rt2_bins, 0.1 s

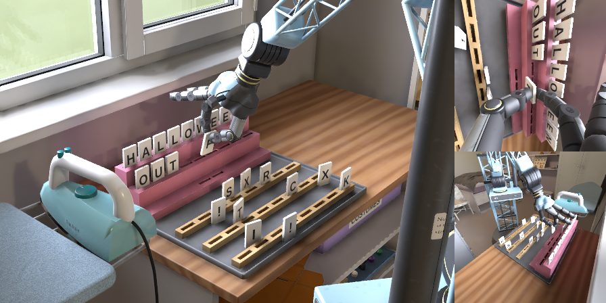R 806 273 158, 34 34 -88, 72 51 47, 1, tips 0 -8 175, 30 127 155, 0 17 180, -30 127 155. Camera -622 545 823, 88 -19 -44, -20 -98 2

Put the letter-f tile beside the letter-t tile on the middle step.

0 130 138 124 129 127 128 255 128 128 128 128 128 128 128 128 128 128 128 128
